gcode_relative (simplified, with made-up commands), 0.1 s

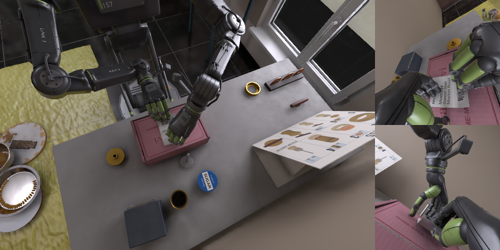R 490 18 113, 77 5 -64, 63 5 77, 0, tips 16 43 123, 20 54 125, 4 54 124, -13 50 120, -28 52 109. L 555 45 101, -3 4 -100, -44 90 5, 48, tips 15 -14 125, 22 -79 125, 5 -77 125, -12 -80 122, -28 -81 110. Base. Camera 769 -40 721, -33 18 -92, 38 93 5

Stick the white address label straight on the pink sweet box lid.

T2 G91 G1 X0.0 Y0.0 Z0.0 A0.0 B0.0 C0.0 S52.4
T2 M100 (middle) -0.8 -1.6 0.2
